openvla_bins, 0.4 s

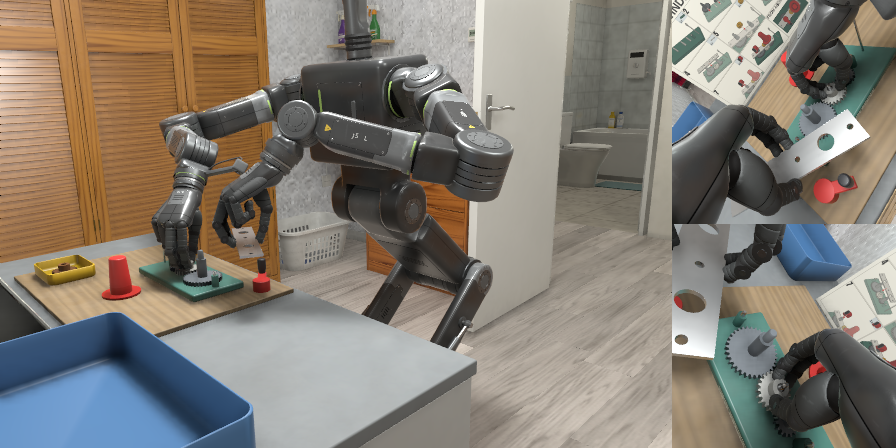R -285 70 1048, 3 97 22, -22 23 -95, 14, tips 14 34 124, 23 62 125, 6 62 125, -10 42 56, -22 42 51. L -160 24 968, 3 97 24, 97 -8 24, 32, tips 15 -24 124, 23 -71 125, 6 -71 125, -10 -43 56, -22 -42 51. Base. Camera 361, -3 -97 -24

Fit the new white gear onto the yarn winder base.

128 132 129 128 128 128 34 127 115 132 129 135 130 128 134 131 128 128 128 128 128 128 128 128 128 128 128 128 47 129 128 128 128 128 128 128 128 128 128 128 128 128 128 128 128 128 128
